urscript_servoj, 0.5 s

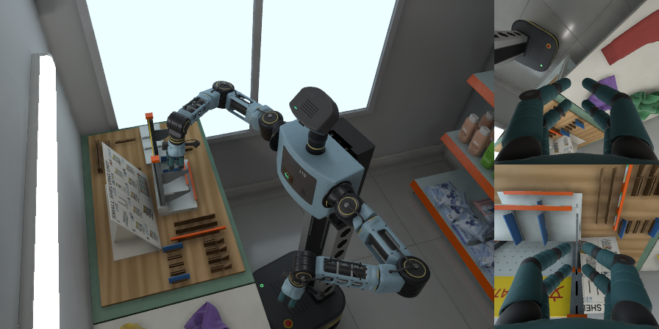R joints 78 81 -65 115 87 -96 -41, 438 -371 296, 16 -4 -99, 29 96 0, 15, tips 18 -16 131, 19 16 131, -19 16 131, -19 -15 131. L joints 55 92 -49 132 97 -87 -110, 357 312 257, 7 -11 -99, 87 49 0, 15, tips 19 15 131, 19 -16 131, -19 -15 131, -19 16 131. Torso joints 777. Base. Camera 853 808 1611, -37 -58 -73, -85 52 2
servoj([1.3639, 1.4178, -1.1290, 2.0108, 1.5130, -1.6834, -0.7078]) # right
rq_move(220) # right
set_thumb([0.018, -0.016, 0.131]) # right
set_index([0.019, 0.016, 0.131]) # right
set_middle([-0.019, 0.016, 0.131]) # right
set_ring([-0.019, -0.015, 0.131]) # right
servoj([0.9621, 1.6039, -0.8529, 2.2988, 1.6977, -1.5176, -1.9209]) # left
rq_move(222) # left
set_thumb([0.019, 0.015, 0.131]) # left
set_index([0.019, -0.016, 0.131]) # left
set_middle([-0.019, -0.015, 0.131]) # left
set_ring([-0.019, 0.016, 0.131]) # left
set_torso([0.777])
set_base([0.000, 0.000, 0.0000])

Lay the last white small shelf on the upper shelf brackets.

servoj([1.4024, 1.4180, -1.1612, 2.0080, 1.5205, -1.6864, -0.7083]) # right
rq_move(221) # right
set_middle([-0.019, 0.015, 0.131]) # right
servoj([0.9826, 1.6045, -0.8646, 2.2986, 1.7036, -1.5243, -1.9211]) # left
rq_move(221) # left
set_thumb([0.019, 0.015, 0.130]) # left
set_index([0.019, -0.015, 0.131]) # left
set_middle([-0.019, -0.016, 0.131]) # left
set_torso([0.826])
